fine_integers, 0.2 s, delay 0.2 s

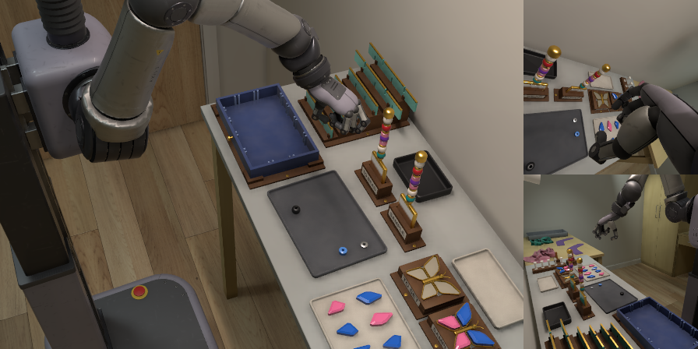R 452 -207 261, 0 0 -100, 64 -77 0, 25, tips 13 13 91, 13 65 92, 5 37 62, -8 34 55. Base. Camera -2 -937 1088, 26 61 -75, 92 -39 0
45205,-20736,26108,-29508,-10702,-18,2506,1314,1333,9081,1319,6515,9172,513,3683,6200,-807,3360,5517,0,0,0

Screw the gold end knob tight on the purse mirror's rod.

done
